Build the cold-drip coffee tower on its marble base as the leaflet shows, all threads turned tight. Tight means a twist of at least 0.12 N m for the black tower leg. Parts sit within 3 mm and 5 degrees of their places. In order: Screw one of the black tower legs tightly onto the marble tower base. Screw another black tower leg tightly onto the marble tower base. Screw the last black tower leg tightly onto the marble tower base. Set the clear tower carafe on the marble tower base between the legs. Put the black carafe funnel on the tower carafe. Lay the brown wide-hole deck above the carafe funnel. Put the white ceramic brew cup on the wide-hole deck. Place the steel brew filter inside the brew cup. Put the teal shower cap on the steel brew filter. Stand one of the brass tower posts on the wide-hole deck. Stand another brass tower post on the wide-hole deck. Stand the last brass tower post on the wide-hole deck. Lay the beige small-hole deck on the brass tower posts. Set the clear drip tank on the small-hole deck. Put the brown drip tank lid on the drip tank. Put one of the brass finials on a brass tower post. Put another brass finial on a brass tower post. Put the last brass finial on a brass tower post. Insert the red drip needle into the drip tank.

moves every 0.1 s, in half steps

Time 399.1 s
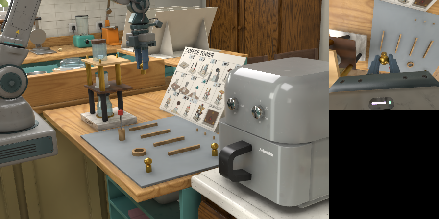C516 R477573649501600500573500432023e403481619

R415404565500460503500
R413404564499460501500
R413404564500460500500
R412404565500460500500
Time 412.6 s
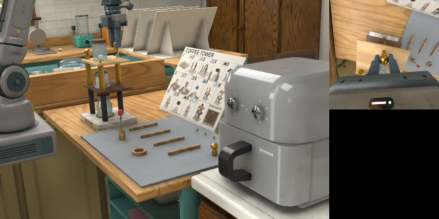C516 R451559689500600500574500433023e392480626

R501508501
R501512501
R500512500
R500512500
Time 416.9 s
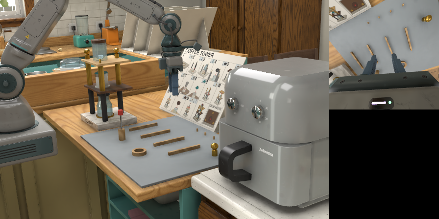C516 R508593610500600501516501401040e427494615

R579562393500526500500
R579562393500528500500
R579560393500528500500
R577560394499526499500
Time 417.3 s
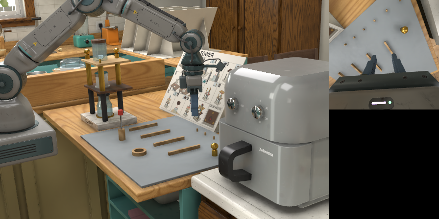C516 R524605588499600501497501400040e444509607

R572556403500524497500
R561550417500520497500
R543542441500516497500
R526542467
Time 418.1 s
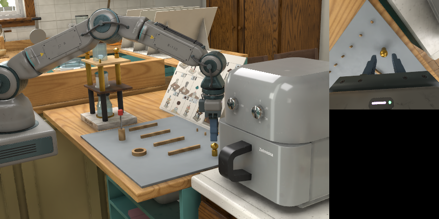C516 R536619571500600501483501401040e457529595

hold
R500520503
R500540503499500499500
R500552503
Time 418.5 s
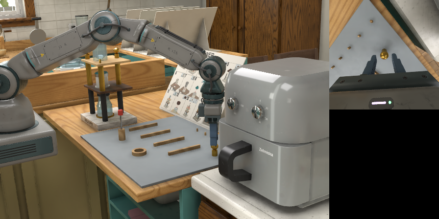C516 R536624572500600500483500401040e457531595

R500544500
R500526500
R499510499
hold
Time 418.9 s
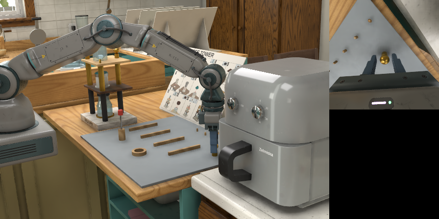C516 R536629572500600500483500401040e459533595

R500498500500500500461
hold
hold
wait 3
R497478503
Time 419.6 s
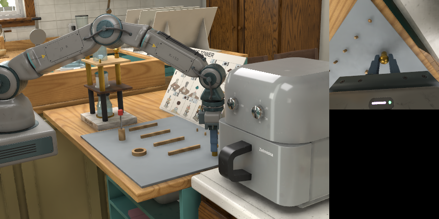C516 R536628572500600500483500401023e459533595

R490456507500498500500e487468513
R475440523500492500500e475444526
R455440540500486500500
R435438562500480500500
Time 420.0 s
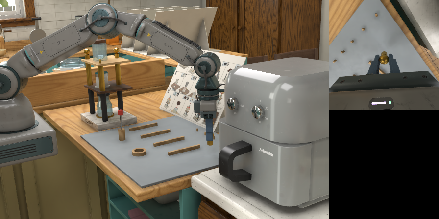C516 R531619576501600500488500401023e454523600

R416432575500474500500
R404430585499472501500
R403428589500470503500
R403430589500470503500
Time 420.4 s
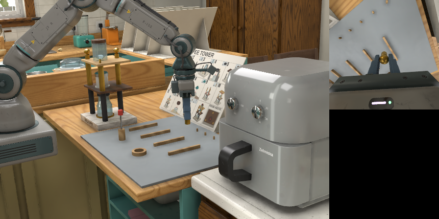C516 R514605592501600500506500400023e438502608

R404428588501470501500
R402428587501472501500
R404428588500472503500
R404430588499470501500
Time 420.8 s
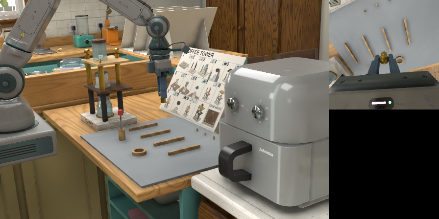C516 R494591610501600501526500404023e418487612

R405428589499470501500
R404428588500472500500
R404428588501472501500
R404428588500470503500
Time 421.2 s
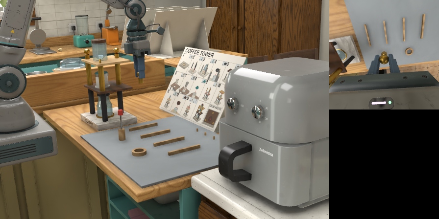C516 R475577627501600500545500411023e397478611

R404428588500470503500
R405428589500470500500
R404428588500472500500
R407428588500472500500
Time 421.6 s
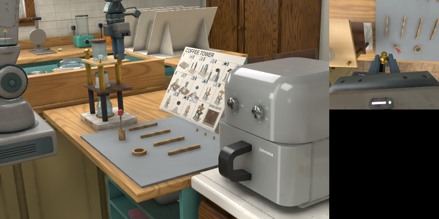C516 R456562645501600500563500422023e381474606

R411434584500474503500
R426446571500476503500
R442462555500482503500
R461492537501488501500
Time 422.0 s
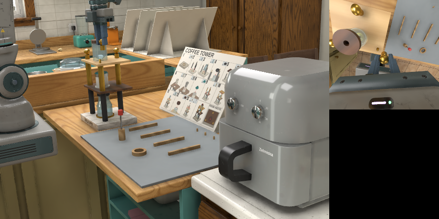C516 R441551659500600500575500433023e374474603

R476522522500494500500
R490542510500496500500
R499544504
R501530501
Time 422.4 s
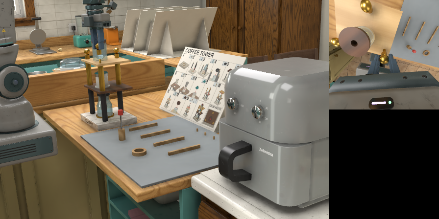C516 R438558662500600500577500436023e375474604

hold
hold
hold
R500502500
R500506500
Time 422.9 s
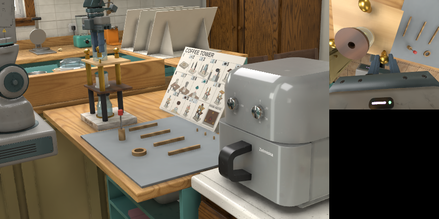C516 R438559662500600500577500436023e375474605

R500510500
R501512499
R501512499
R500512500
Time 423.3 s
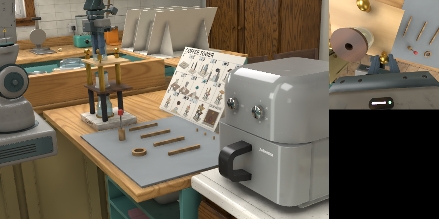C516 R438562662500600500577500436023e376474605

R499512499
R500512500
R500510500
R500508500
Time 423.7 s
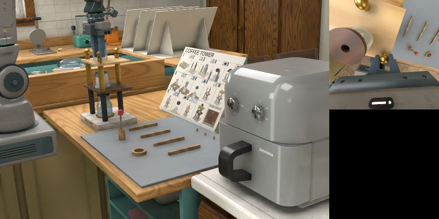C516 R438564662500600500577500436023e377474606

R500506500
R500506500
R500506500
R500506500
R500500500
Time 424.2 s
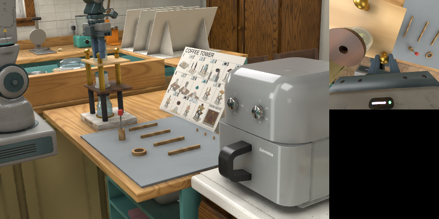C516 R438565662500600500577500436023e377474606

hold
hold
hold
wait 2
R500500500500500500513
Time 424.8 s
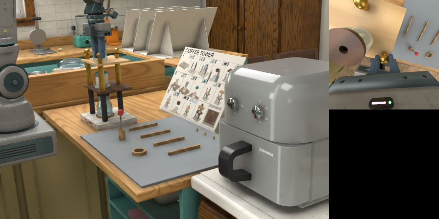C516 R438565662500600500577500436023e377474606

hold
hold
hold
R500488500
R499468499
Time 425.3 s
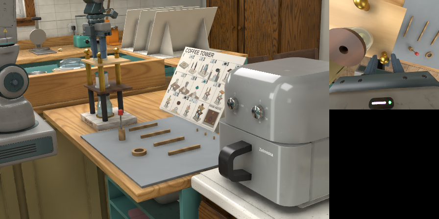C516 R438565662500600500577500436036e377474606

R499446499
R500430500
R503430497
R504438493
